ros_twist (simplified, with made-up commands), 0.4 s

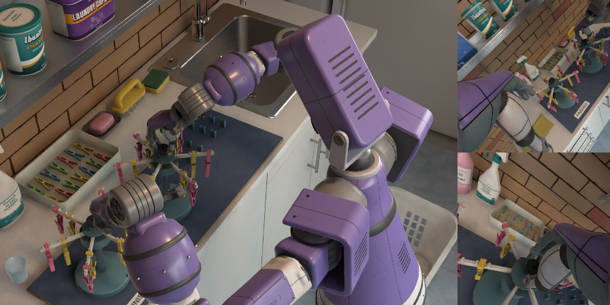R 530 -42 229, -1 1 -100, 99 -12 -1, 24, tips 16 27 124, 24 65 125, 6 66 125, -10 41 59. L 329 399 449, 0 0 -100, -92 39 0, 90, tips 15 6 124, 23 -99 125, 6 -99 125, -10 -40 66. Base. Camera -262 1072 1477, 35 -65 -68, -88 -48 1

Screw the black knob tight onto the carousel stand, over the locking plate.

right_twist: {linear: {x: 0.001, y: -0.001, z: -0.001}, angular: {x: -0.01, y: -0.01, z: -1.83}}
right_gripper: {position: 0.009}
right_thumb: {thumb_x: 0.000, thumb_y: 0.000, thumb_z: 0.000}
right_index: {index_x: 0.000, index_y: 0.000, index_z: 0.000}
right_middle: {middle_x: 0.000, middle_y: 0.000, middle_z: 0.000}
right_ring: {ring_x: 0.000, ring_y: 0.003, ring_z: -0.009}
left_twist: {linear: {x: 0.000, y: 0.000, z: 0.000}, angular: {x: 0.00, y: 0.00, z: 0.00}}
left_gripper: {position: 0.090}
left_thumb: {thumb_x: 0.000, thumb_y: 0.000, thumb_z: 0.000}
left_index: {index_x: 0.000, index_y: 0.000, index_z: 0.000}
left_middle: {middle_x: 0.000, middle_y: 0.000, middle_z: 0.000}
left_ring: {ring_x: 0.000, ring_y: 0.000, ring_z: 0.000}
cmd_vel: {linear: {x: 0.000, y: 0.000}, angular: {z: 0.000}}
